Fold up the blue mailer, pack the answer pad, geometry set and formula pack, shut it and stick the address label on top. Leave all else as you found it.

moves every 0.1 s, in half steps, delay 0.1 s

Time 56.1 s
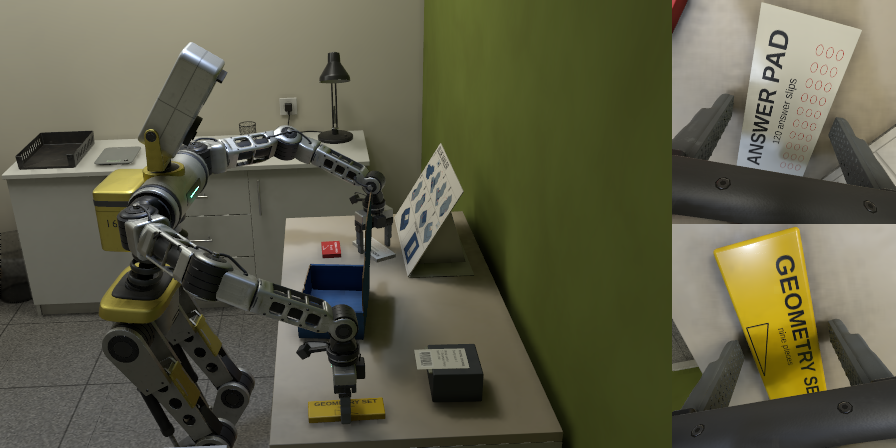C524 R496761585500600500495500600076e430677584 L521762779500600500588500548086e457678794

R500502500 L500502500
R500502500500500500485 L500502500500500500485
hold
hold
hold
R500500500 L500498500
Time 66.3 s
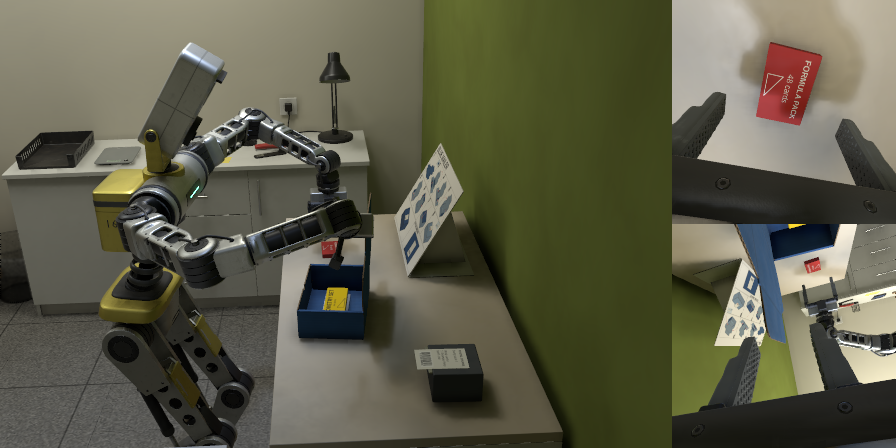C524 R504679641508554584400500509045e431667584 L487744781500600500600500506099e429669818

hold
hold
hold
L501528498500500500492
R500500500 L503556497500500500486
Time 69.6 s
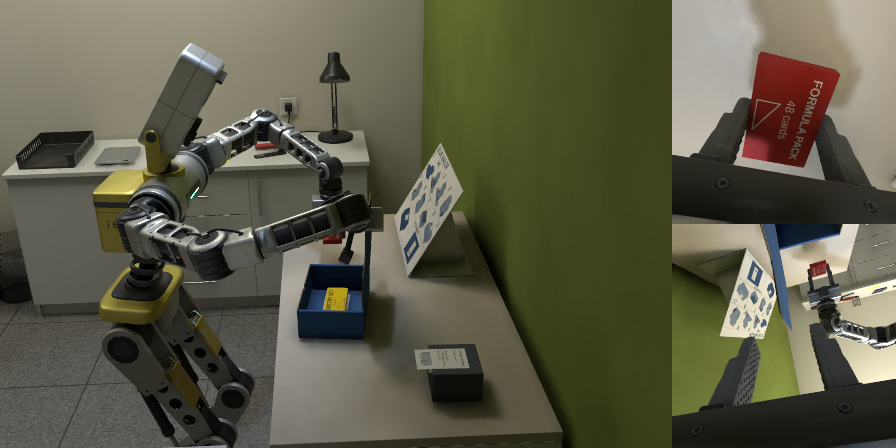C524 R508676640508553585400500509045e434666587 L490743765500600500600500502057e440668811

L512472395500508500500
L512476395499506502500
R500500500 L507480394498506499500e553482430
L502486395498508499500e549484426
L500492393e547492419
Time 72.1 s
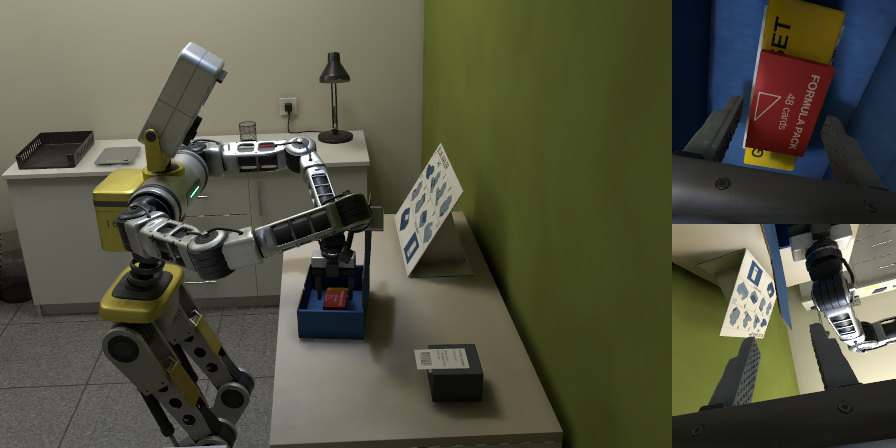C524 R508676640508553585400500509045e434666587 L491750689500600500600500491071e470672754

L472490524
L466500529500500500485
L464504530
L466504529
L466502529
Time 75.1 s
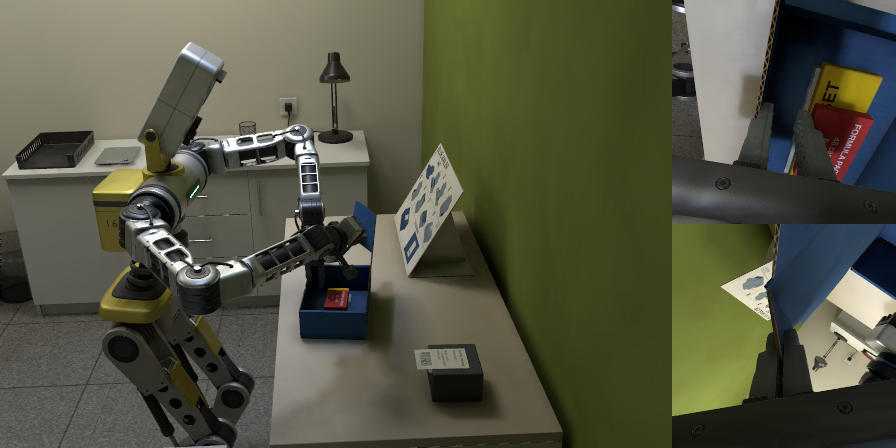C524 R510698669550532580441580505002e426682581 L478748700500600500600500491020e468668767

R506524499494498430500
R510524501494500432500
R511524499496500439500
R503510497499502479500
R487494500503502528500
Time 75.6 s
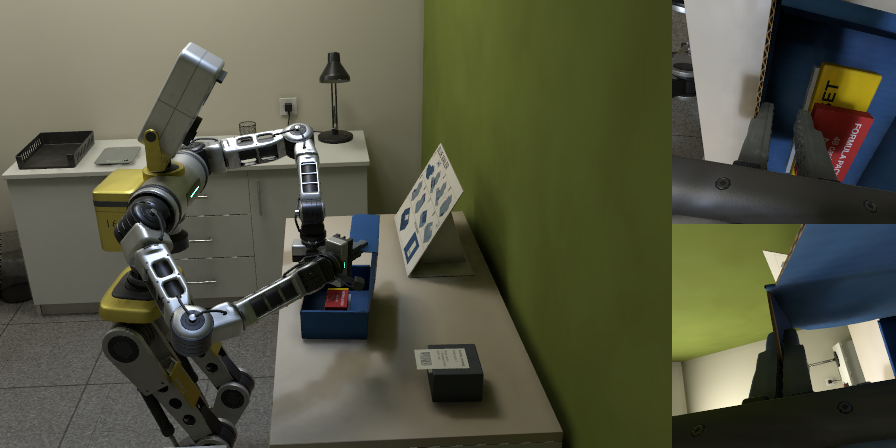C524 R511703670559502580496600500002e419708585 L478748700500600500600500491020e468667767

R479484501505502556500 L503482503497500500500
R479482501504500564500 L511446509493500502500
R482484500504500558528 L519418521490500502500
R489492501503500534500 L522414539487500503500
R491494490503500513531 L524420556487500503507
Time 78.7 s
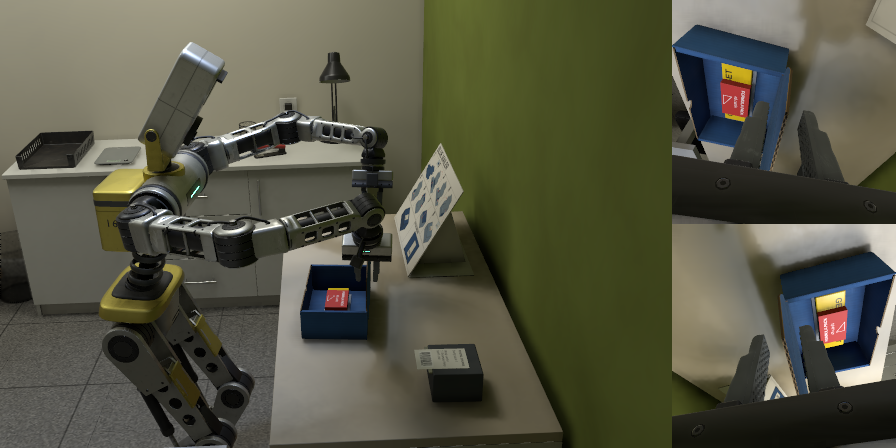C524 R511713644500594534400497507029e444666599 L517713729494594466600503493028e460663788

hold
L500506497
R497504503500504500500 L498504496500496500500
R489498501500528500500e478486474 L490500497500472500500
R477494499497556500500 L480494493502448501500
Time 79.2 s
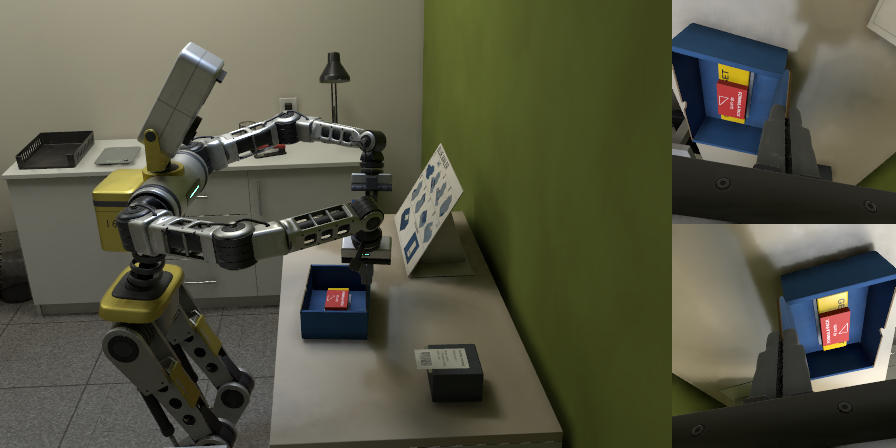C524 R511714644501594534401497511002e444667599 L517714729497594466600502498002e460664788

R472492503498570499500 L476492488502436501500
R474494507498572499500 L477494484503432500500
R477496512497572500500 L478496479503432500500
R479498516497572500500 L478498476500432500500
R479500519498570499500 L481500473500432500500
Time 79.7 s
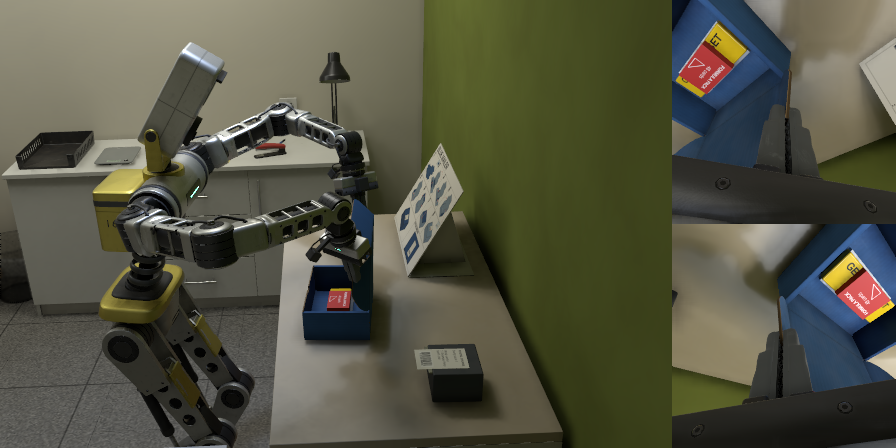C524 R504713646520594526423499564002e435661589 L511713725516594471587501550002e454659795

R482500522500570497500 L483500470500432497500e505466478
R485502524499572494500 L484502466498434496500e510462466
R485502527501572493500 L485504464498434493500e515470460
R488506529502570488500 L485506464495432491500e517474454
R488508529503566484500 L484508466493436486500e518478450
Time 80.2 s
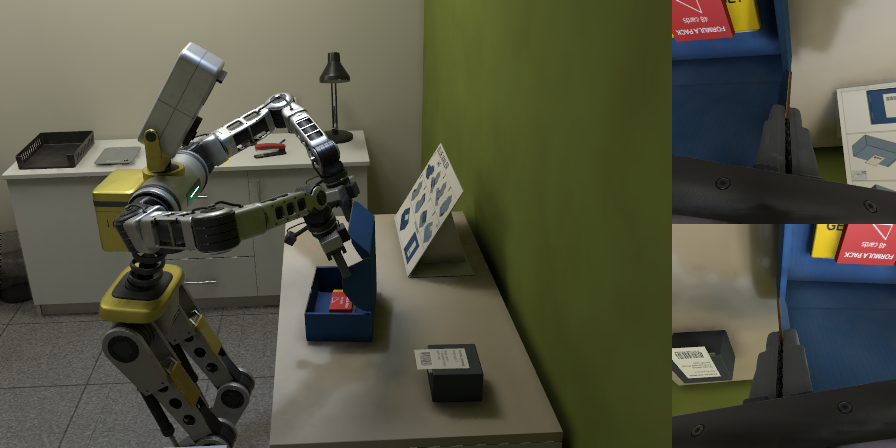C524 R499714652536593506480501598002e435655592 L507714717534593486540499592002e456651788

R481518523502550476500 L479518475491452477500
R474526515501532467500e510494516 L473526485491470467500
R471530510499514463500 L469530497492486462500
R469532506496504461500 L467532502494496461500
R470534501496500461500 L471536504496500461500
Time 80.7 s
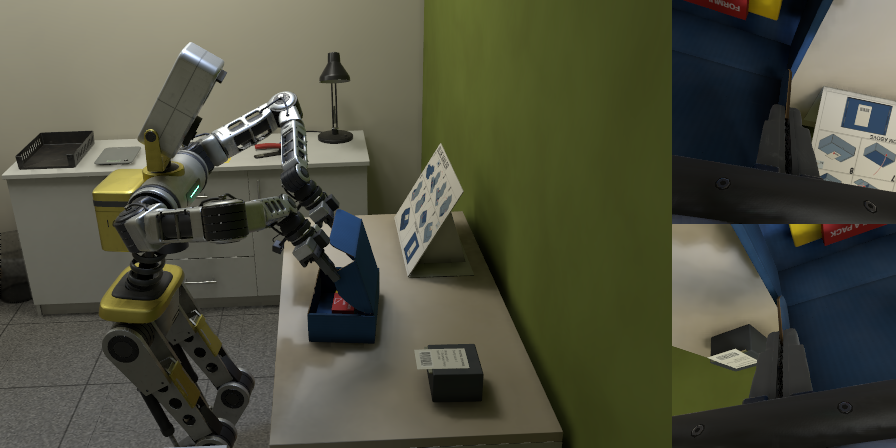C524 R493720657562578490519498598002e440652598 L499720712563578496503502600002e459648780

R472534500495498462500 L472538505497502463500
R477534499493496465500 L478536505500506466500
R483528499492494472500 L482532506500506472500
R492516501494496485500e511518512 L489520504500504484500e511522483
R499506502498498496500e505500507
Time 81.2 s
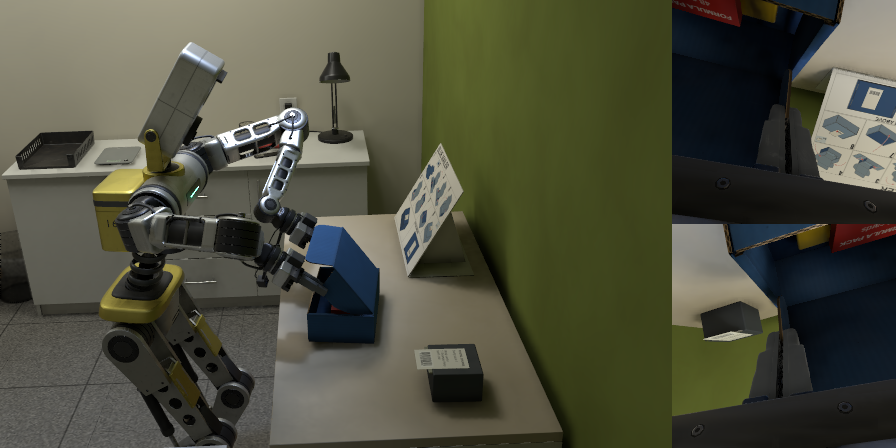C524 R486729657584553489514498599002e444663600 L493728713585553492508502600002e464659776

R502500501
hold
L500504500499500502524
hold
hold
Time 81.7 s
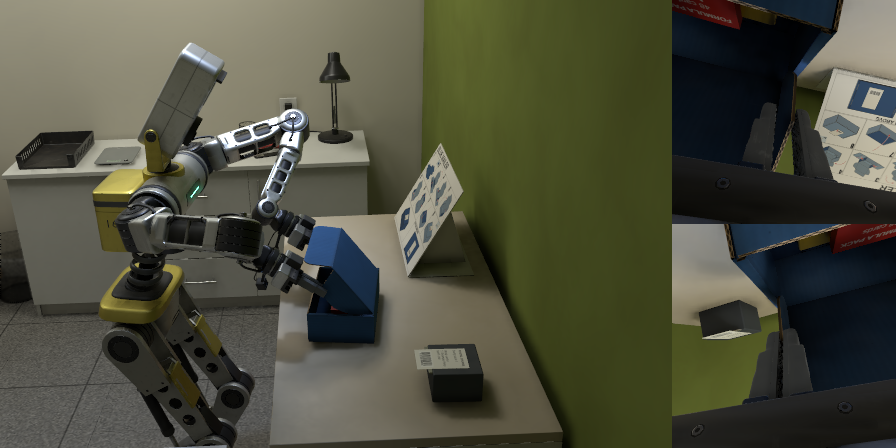C524 R486729657584553489514498599002e445663601 L492729713585552492509502600026e465659775

hold
L499496502502500501504
L482486503
L467476512502502501500
L480478546498498506500
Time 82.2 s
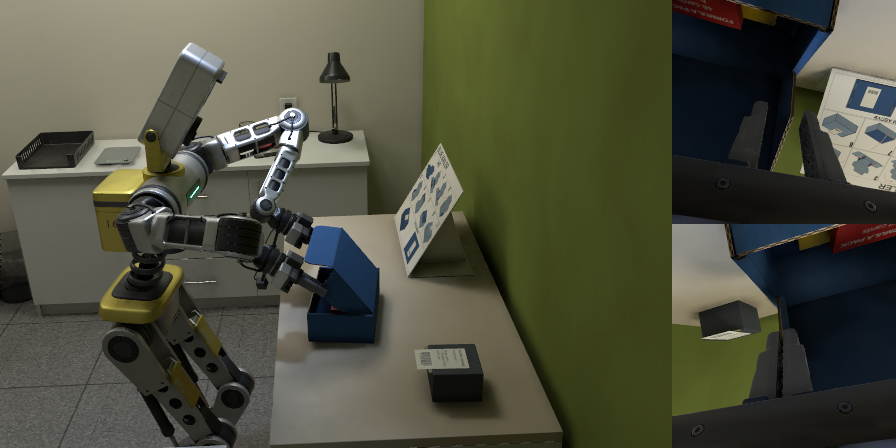C524 R486729658584553489514498599002e445663601 L490727714584553492509502600030e465658775

L506484578491492514500
L519476581483482530500e419502635
L520460564476474545500e414506616
L519446534475470549500e443496562
L516438506479472550516e480478512
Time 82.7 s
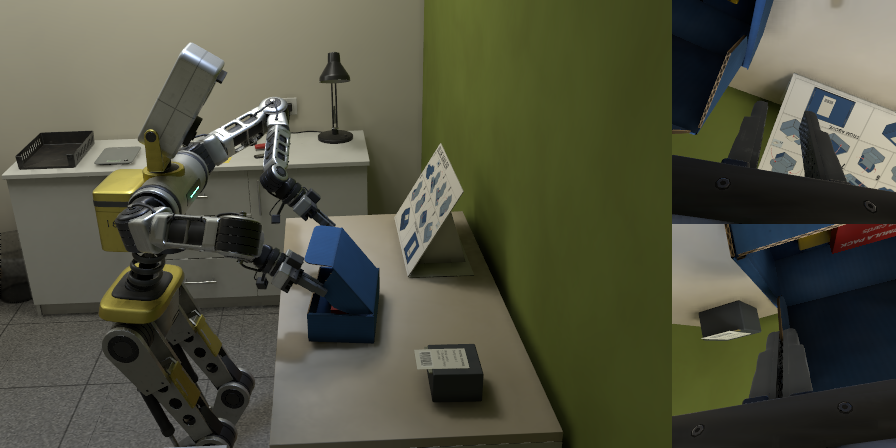C524 R486729658584553489514498599002e445663601 L492718731569572494491516598030e449657801

L513438487485472552500
L511442478490468556515
L507454464493466559500
L504468449494466557514
L502484442500466557500
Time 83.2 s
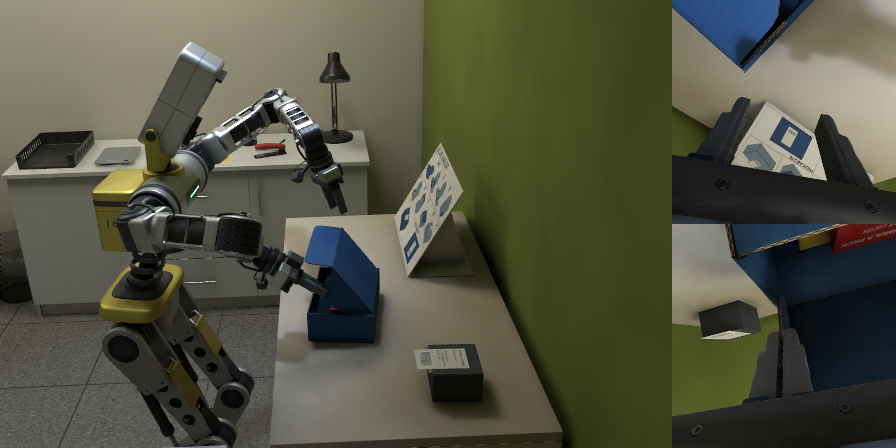C524 R486729658584553489514498599002e445663601 L495703725525597499455513588071e451648794

L501494436502466557515
L499502432506464555500
L499506429509460552516
L500512428513460547500
L502520429517462543500
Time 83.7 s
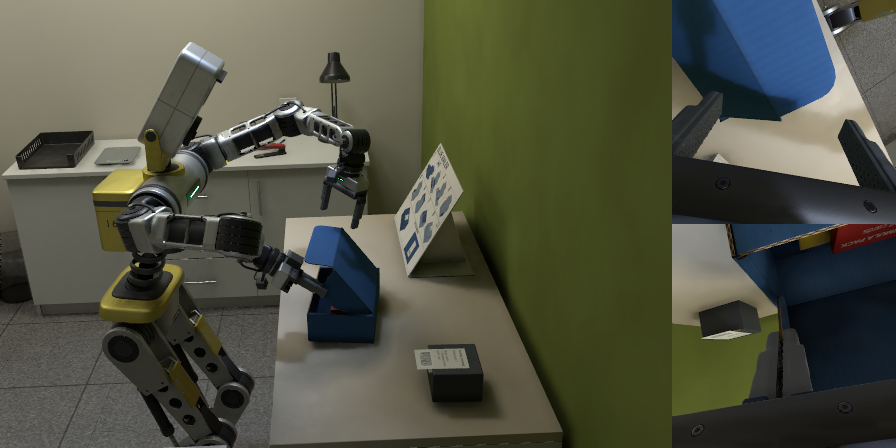C524 R486729658584553489514498599002e445663601 L495702707473596504429477567104e465650765

L499532426516468534500
R500500500500500500524 L494546422512478520490
L491550443
R500500500500500500508 L486544476498502493500
R489492501 L488532498496506489500
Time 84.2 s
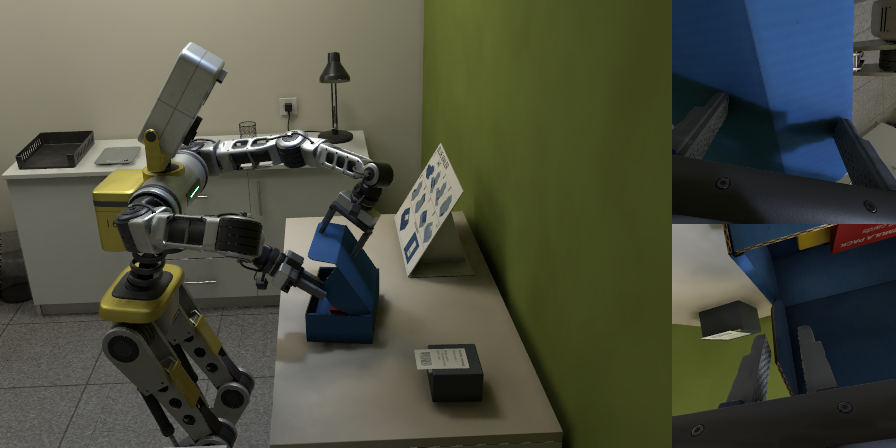C524 R486729657584553489514498599030e445663601 L493713689452588507425455549094e467662735

R467478502498498499500 L495514503
R468476473499496504500
R485486430501498514500 L500502500
R510498410504498527500e393492390
R534508416508496540505e392506405
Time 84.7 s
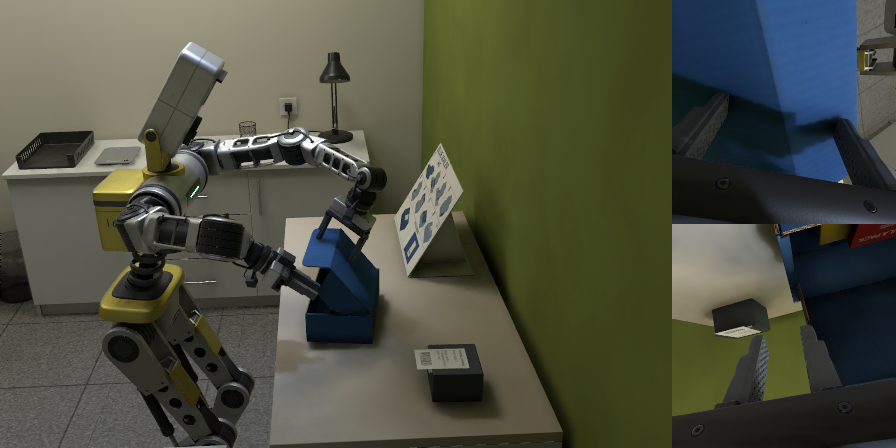C524 R481725648580559491512499599030e437660592 L492715689456590506424459551094e468662739

R560516438510496550500e439494454 L497506500497500497500
R579520467513496553516 L492512501494498492500
R585522485512496551500 L490516502493498489500
R583524488512496549500 L492516504495498488500
R577524492510496545517 L493514502495498488500
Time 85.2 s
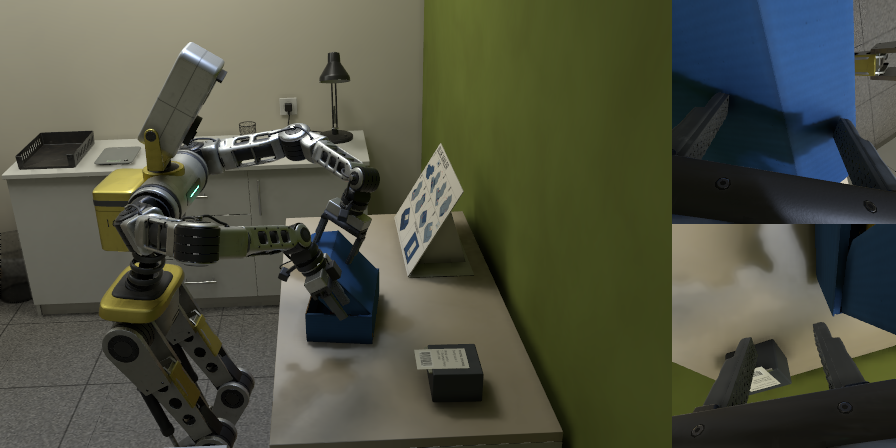C524 R500730636546589501510494599051e427657584 L490718689462592502421466551094e469661745

R570522501509496539500 L494512501495498491500
R562522507508496538518 L494510501495500493500
R550520518507496535500 L494510501495500493500
R536516532507498529500 L497510500496500492500
R526514540505498528500 L497510500496500492500
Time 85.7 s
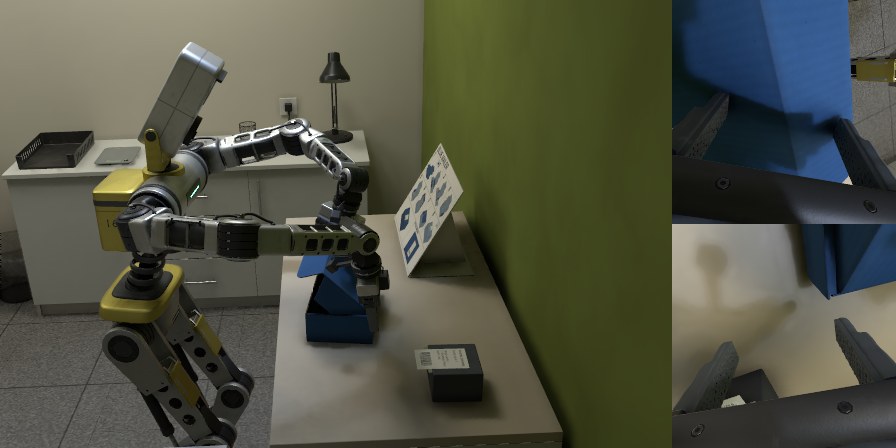C524 R517736638511599511510488599086e445664601 L488721689470595498418475552094e469659752

R522514542505498528518 L496508502495500493500
R517514564504498517500 L496510502494500492500
R514516587502500504506 L497512500493500489497e496490520
R512518598 L497514500495500488500
R511522600 L497512500493500486495
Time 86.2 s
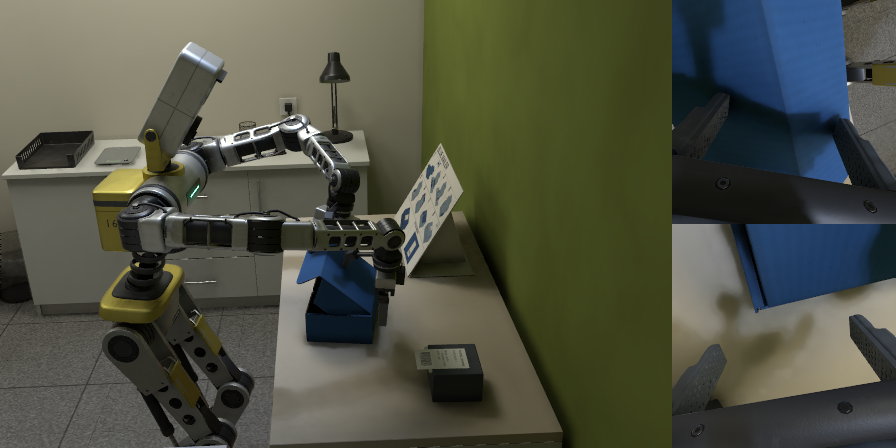C524 R521739654494599515510486598110e456673625 L487723690476597493417483553093e468658757

R498540587 L500514500492502485500
R485560571 L507512498492504485495
R485548543 L514512499492506485500
L516512500490508484493
R497502503 L518512500492510485500
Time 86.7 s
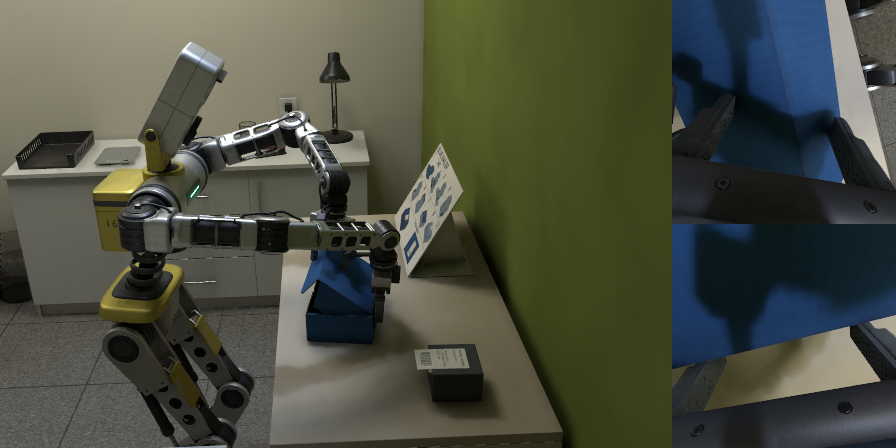C524 R520750675495599515511486598110e458680640 L488726689490598486417500556078e467657762

R497500500 L518512500493512486500
L513518500490508484500
L500526503488504480500
L495530503487504478500
L493530502485504480500
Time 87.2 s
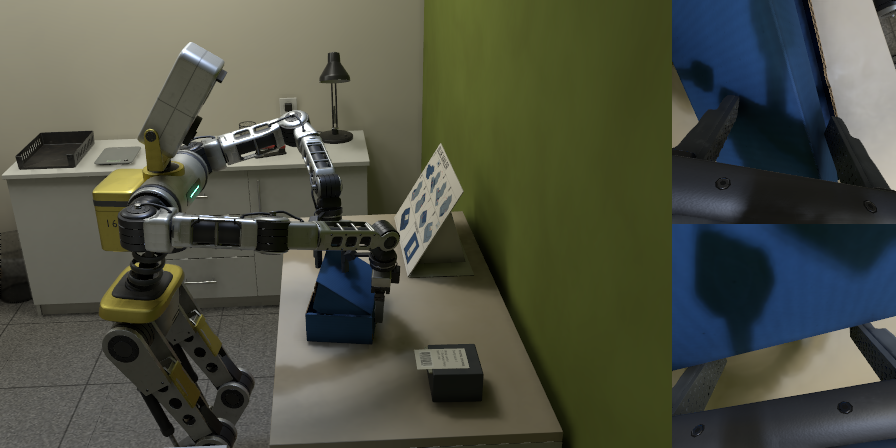C524 R520750675496599515511486598110e458680640 L490730689501597478422515560077e467658767

L493532502486504483500
L493530502487502484522
L485518503502488501500
L475504502516472524513
L479502501520478532500
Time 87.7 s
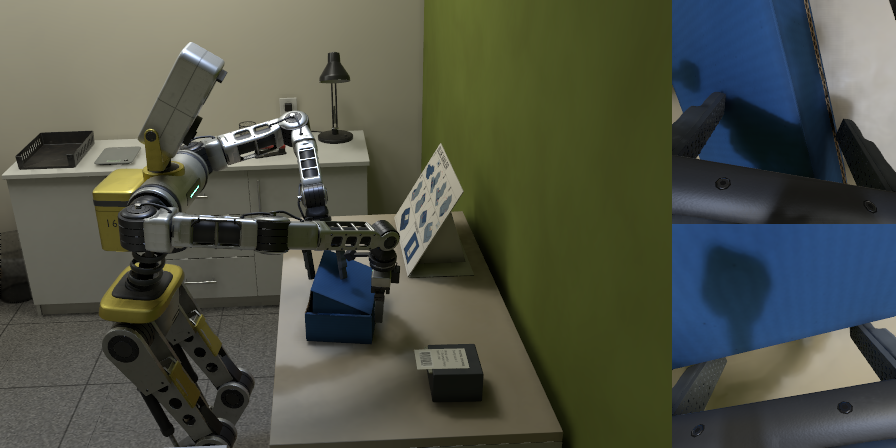C524 R520750676495599515511486598110e458680640 L486737690511595471421527555097e466660773

L485512503520494529497
L492520504518502528500
L494520501515504528500
L496520502515502528500
R501498498 L497518500517502527500
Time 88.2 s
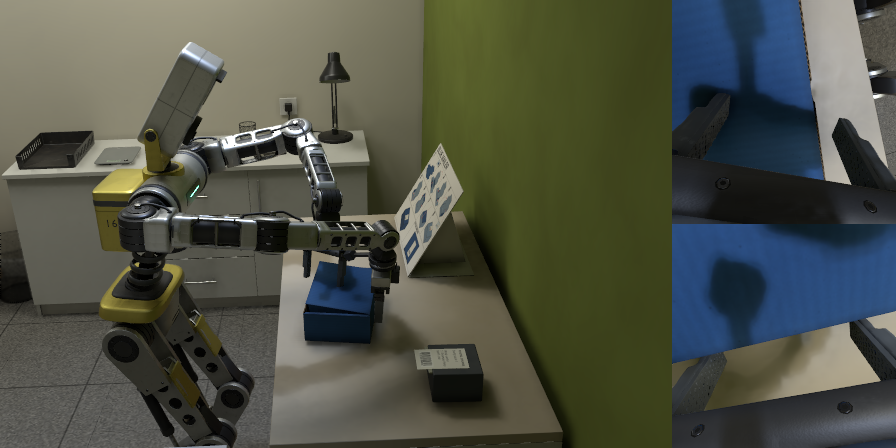C524 R520750675495599515510486598110e458680640 L484739690488598487415496552092e468663763

R511476478 L497512500510502519500
R524448452 L497504500504504508500
R524440440501488493500 L500480516497524497500
R514448439500472484486 L506450531493550489474
R507460441498460475500 L527444543492564485500
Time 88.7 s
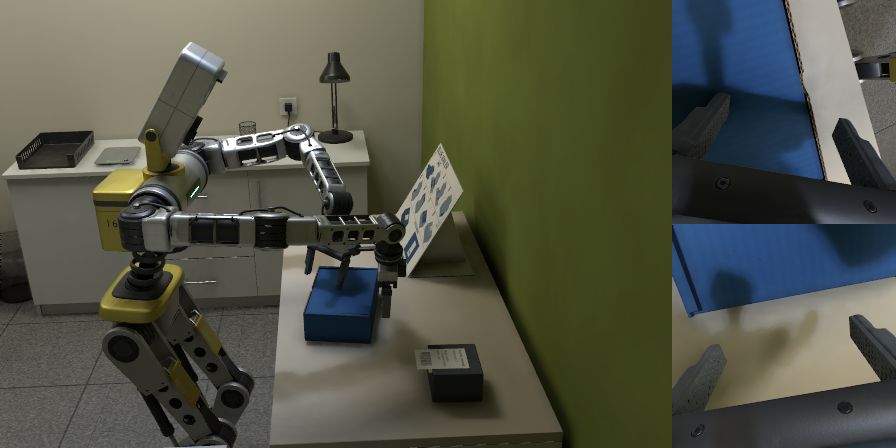C524 R524740665498599514503486599110e458676636 L484738692479598494423488563092e469665759

R505472444497452469481 L547462550492568485460
R505486444494448466500e472468412 L563482552494568485473
R506496443493446465488e468478419 L569490552496568486469
R505502441490448465500 L569492552496568486500
R505504441487450466500 L566494549499568486500
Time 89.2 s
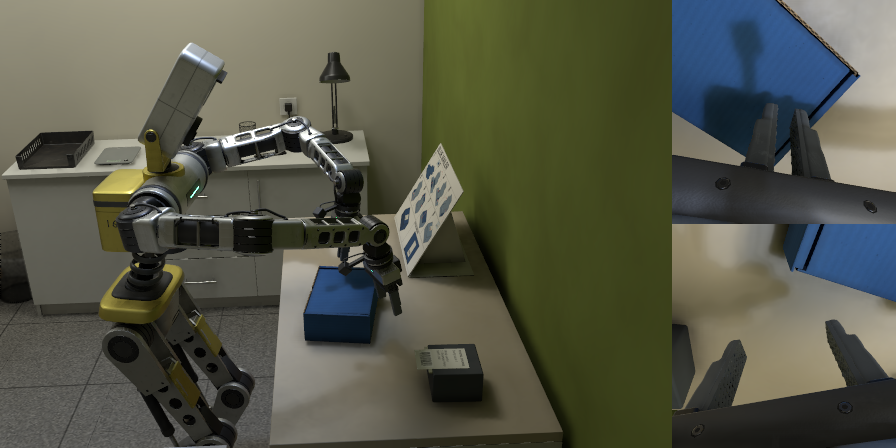C524 R525735649522597513455498589072e451667612 L499729706490599497475500597014e467662768

R502504463488466477500 L544496534501546490500
R502502486495488491500 L518498513501518496500
hold
L498502499500500500500
L498500499
R499500502
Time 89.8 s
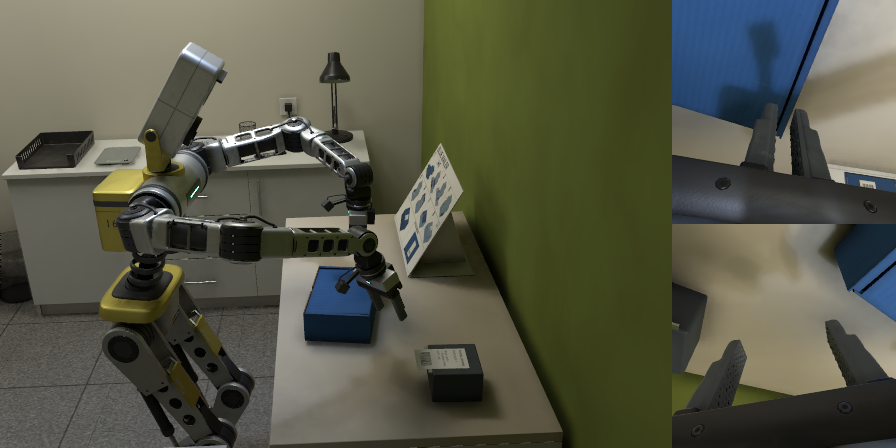C524 R526736642533594512439511578072e446666602 L507729711496600499502501600014e467663770

R499500492497492495488 L511498509500510497486
R503502466488474480500 L538496526501538493500
R505506447480458471486 L549496535502550491500
R505506441476454467500 L530498523501530496500
R505504441471454466487
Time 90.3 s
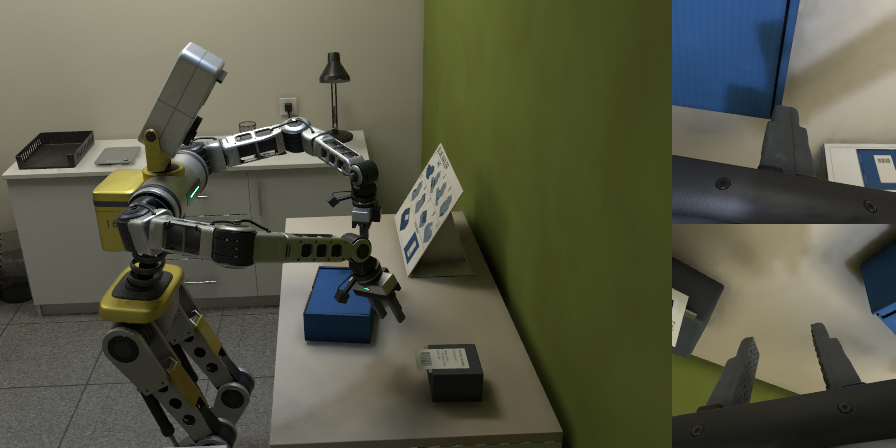C524 R526736636542590511428525565047e442666597 L513728716499600500524500597000e467664771

R506504440468454466500
R506504440467456467500
R503506440464458468500e467504467
R504506436466464472500e471504473
R507506425477476481500e471510476 Le498490499
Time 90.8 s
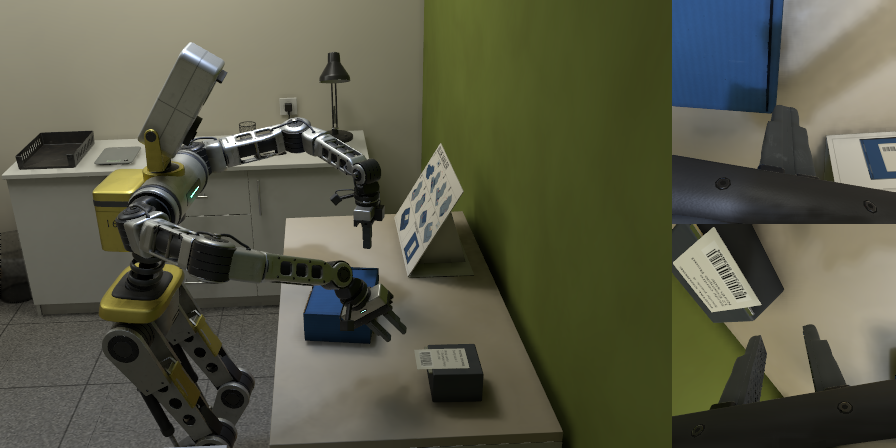C524 R527738620564576509424562518034e432668585 L514728717500600500528500596000e467664771

R506506430486486488497e472516477
R503502459e485512487
Re495506496
hold
hold
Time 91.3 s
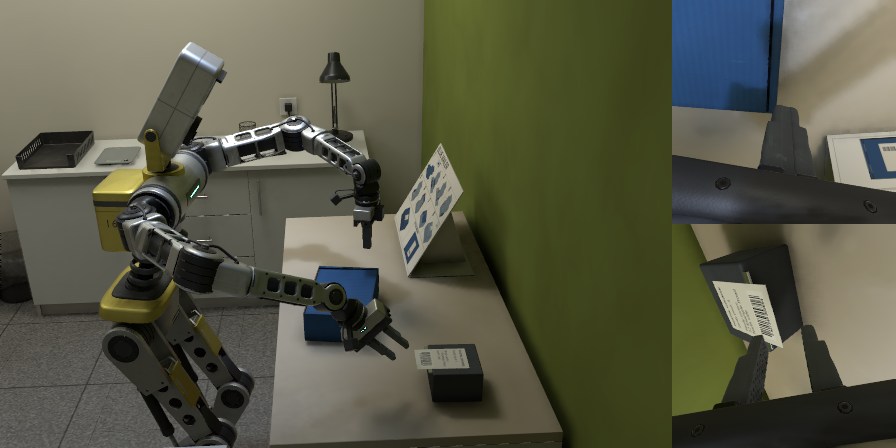C524 R528738607571570508430571500031e427670581 L514728717500600500528500596000e467663770

L500498500
hold
hold
R518520497
R536536494
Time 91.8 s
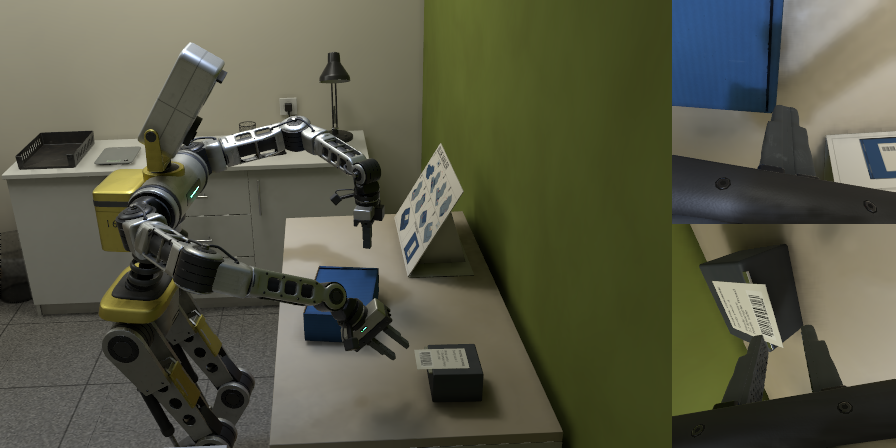C524 R529739607571570508430571501031e427671581 L514728717500600500528500596000e467663770

R548528496
R551508498500502500500
R543498499
R530496499500500500485
R516488500
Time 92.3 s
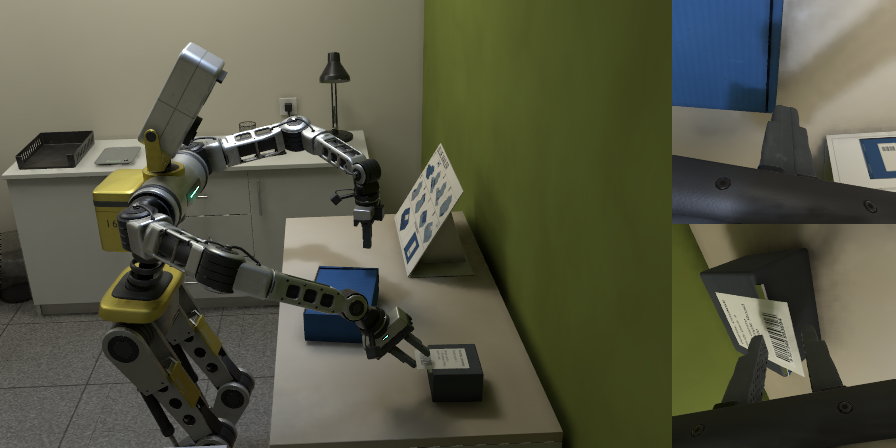C524 R541743606571570508429571501027e436675589 L514728717500600500528500596000e467663771

R506482499500500500496
R503482500
R500490500500500500488
R500494500
R498496499 L500500500
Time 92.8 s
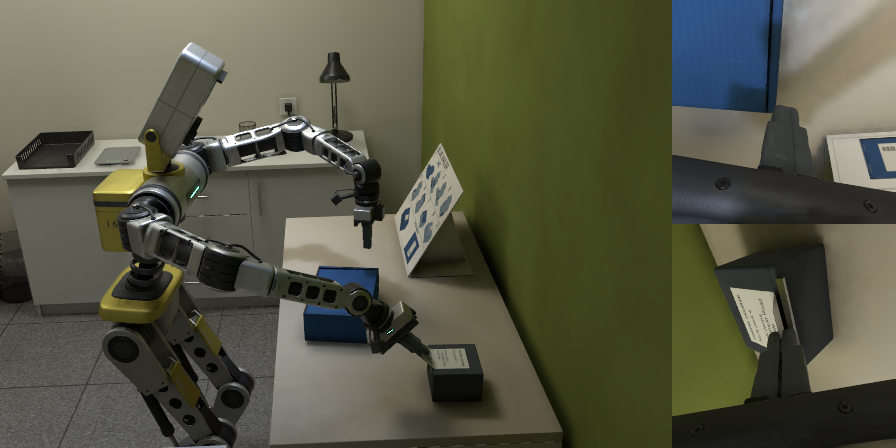C524 R542740606571570508429571501000e437675590 L514728717500600500528500596000e467663771

R498486499
R501472498
R503458500
R509446502
R514436502
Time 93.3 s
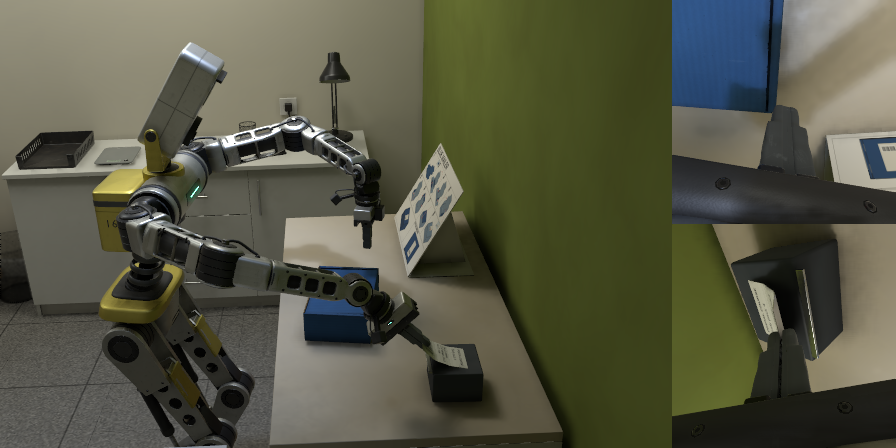C524 R543733605570570508429571501000e436672589 L514728717500600500528500596000e467663770

R516428503
R510424513500502500500e504462508
R498428527500504500500e498454506
R473456551500504500500e487454497
R448488569500504500500
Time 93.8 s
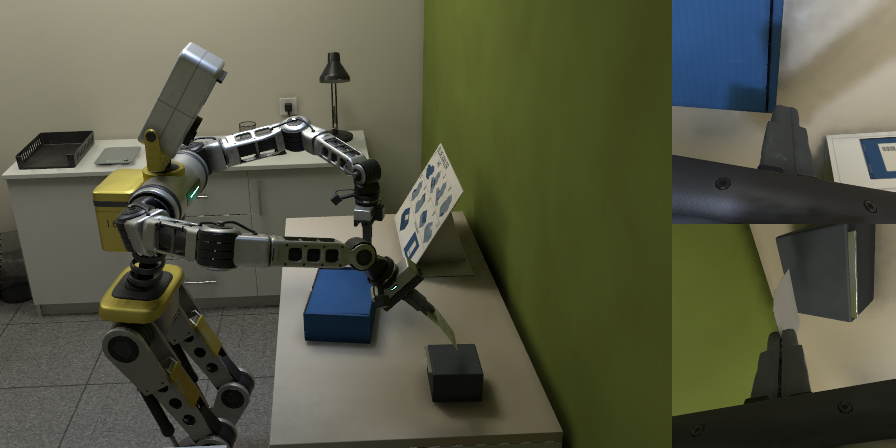C524 R544713610571570507429571502000e436663590 L514728717500600500528500596000e467663770

R437504575500504500500
R435506578
R435504578500504500500
R438504578
R436504580502504501500
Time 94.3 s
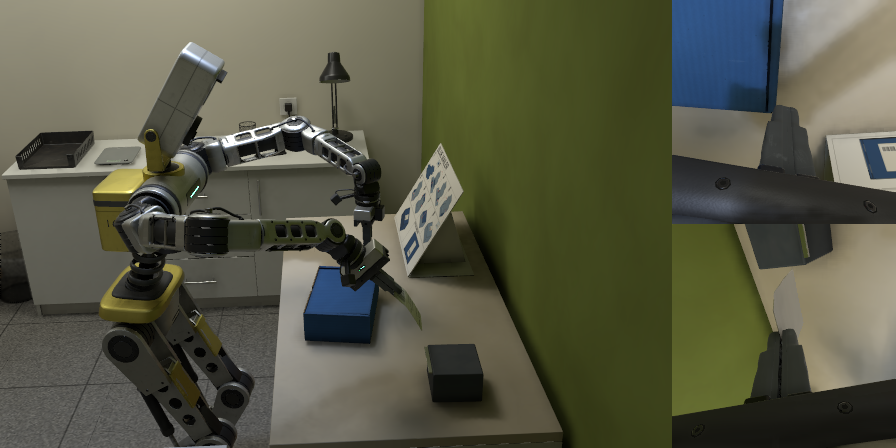C524 R527714631571570504430571504000e432655588 L514728717500600500528500596000e467663770

R436504580502504501500
R438504578500504500500e515486520
R438504578e519484527
R436504580500504500500e526486535
R435504578
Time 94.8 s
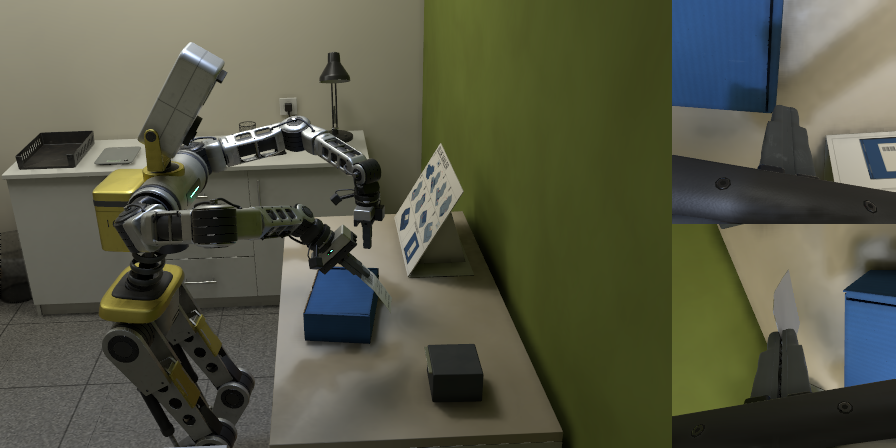C524 R510715653571570502430571506000e435652592 L514728717500600500528500596000e467663770

R436506577502504501500
R442508579
R461518585499504502500
R481526583e547508584
R493520552e528506554
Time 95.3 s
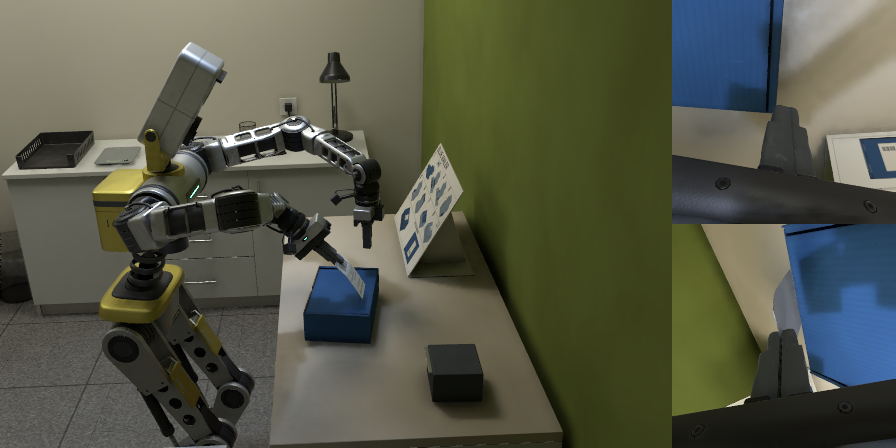C524 R496718675571570499430571509000e445651607 L514728717500600500528500596000e467663770

R497506516e507502516
R498500499503500500500
R500500500
R502500501500500500500
hold
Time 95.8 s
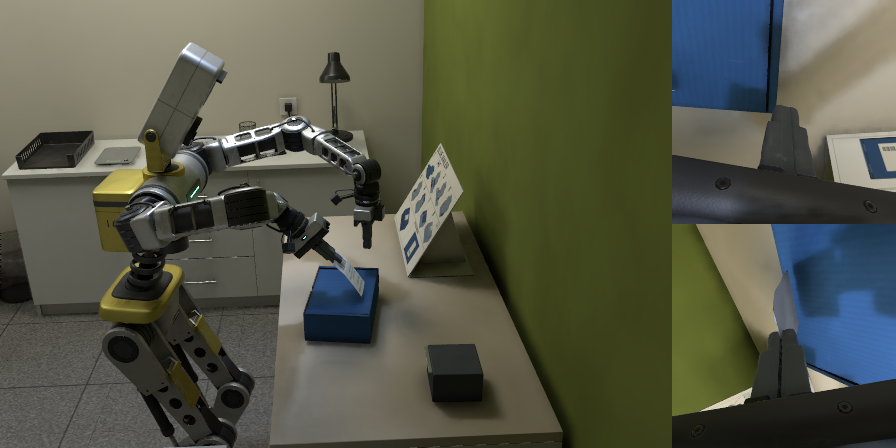C524 R495719680571570500430571509000e449652614 L514728717500600500528500596000e467663770

R500504500
R500520500
R498536499 L501502493
R490536499 L497508456
R479530501 L494514417500502500500
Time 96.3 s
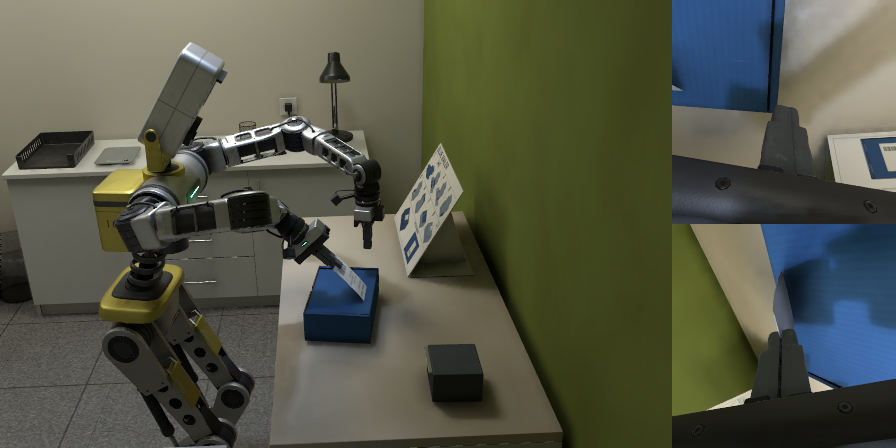C524 R495725680571570499430571509000e450655615 L514728715500600500527500596000e467663770

R475532502 L492516397
R476538504 L493516396501502498500
R479540503e510520513 L494518398
R486540501 L491520401498502499500
R492532501 L474532421
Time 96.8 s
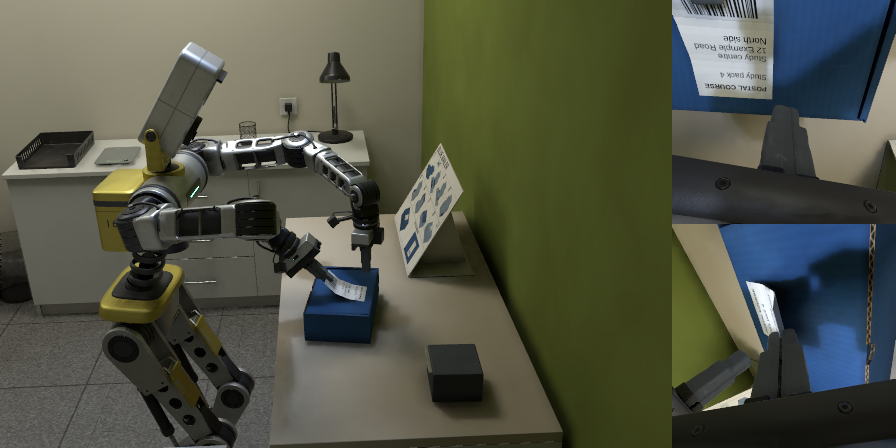C524 R489734680571570499430571509000e452661617 L512733688500600500529500596000e470667748

R494526501 L461544447
L472544474
R500504500500500500514 L491534492
R500494500 L500520500
R500490500
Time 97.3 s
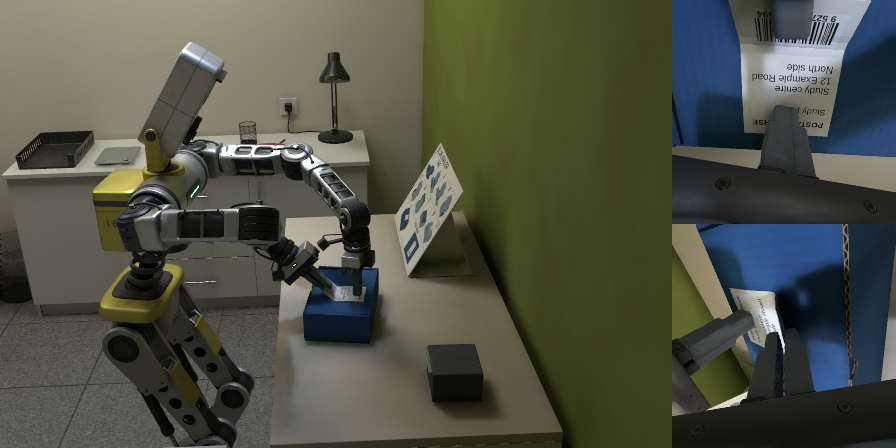C524 R488739681571570499430571509014e453664618 L506742678500600500530500596000e469672738

hold
R496496499
R470488496
R448476485500500500509 L499504502
R466462453e475466455 L493496502
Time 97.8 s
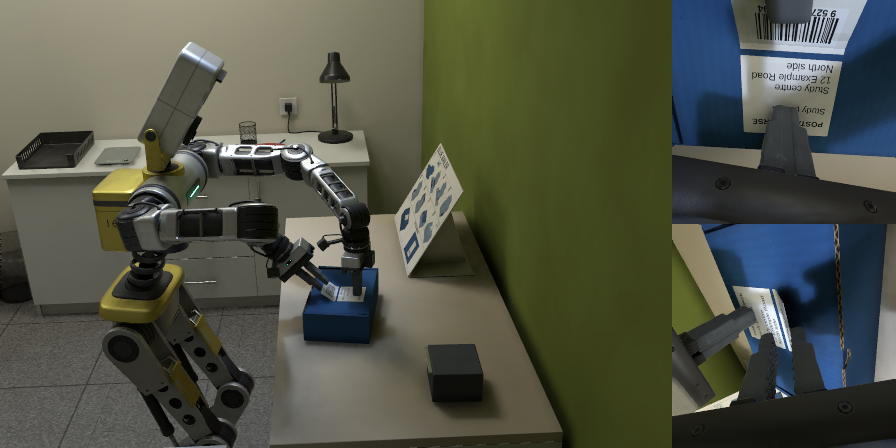C524 R483736680571570500430571509014e453663618 L506742678501600500530500596000e469672738

R496454421500500503511e450452417 L483486504
R508460403498500514500 L462484505
R508470397499502526509 L446494505
R506474396500502531500 L461512506
R506476396501502537509 L485522503
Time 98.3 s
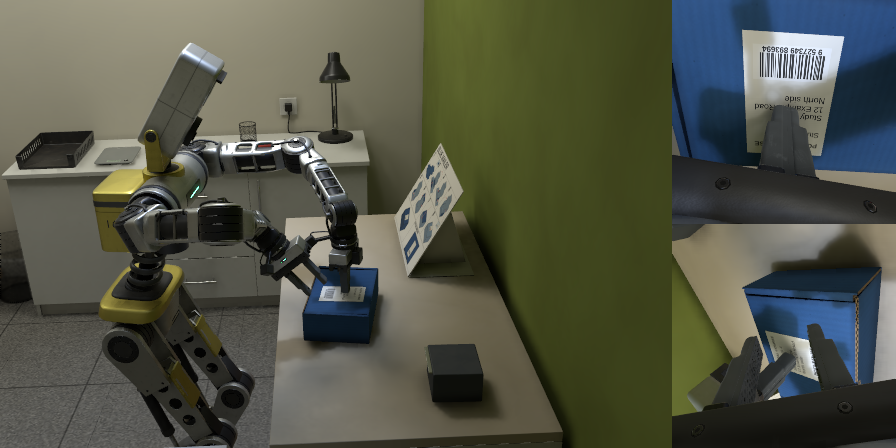C524 R481726657562579499422562510041e438653596 L497741679501600500530500595000e469669743

R506478396501502537500e419484441
R507478404500502534500 L498504499
R503488440501500521500 L493496502
L483484502
R498500499499500502500 L462478505
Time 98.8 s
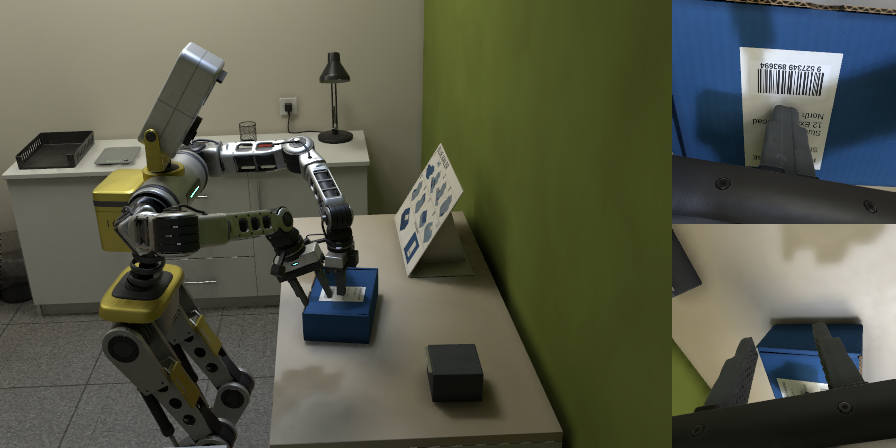C524 R483721635539592500408539511050e418650580 L495742680500600500530500595000e470670745

L447486508
L462510505
L485530503
L494526501
L498502499
